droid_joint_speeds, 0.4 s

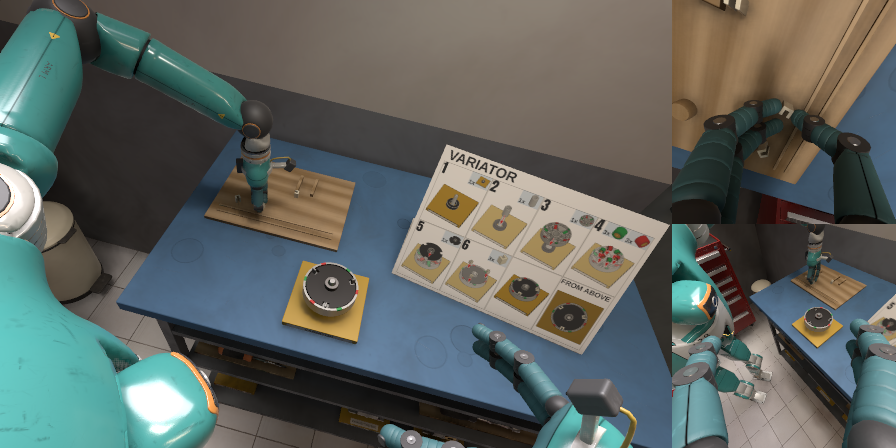R joints 63 52 -16 99 125 -90 50, 403 -97 330, -25 83 -50, 97 25 -5, 126, tips 0 -75 146, 12 74 147, -12 74 147. L joints 82 94 -97 104 -86 59 -83, 400 465 31, 4 3 -100, -32 -95 -4, 8, tips 0 16 145, 12 -10 146, -12 -8 147. Torso joints 480. Base. Camera 209 -135 687, 38 54 -75, 89 -44 14

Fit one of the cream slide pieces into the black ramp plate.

[0.00, 0.00, 0.00, 0.00, 0.00, 0.00, 0.00, 0.00, 0.000, 0.000, 0.000, 0.000, 0.000, 0.000, 0.000, 0.000, 0.000, 0.00, 0.00, 0.00, 0.00, 0.00, 0.00, 0.00, 1.00, 0.000, -0.027, -0.009, 0.000, 0.018, -0.007, 0.000, 0.006, -0.007, 0.000, 0.000, 0.000, 0.000]
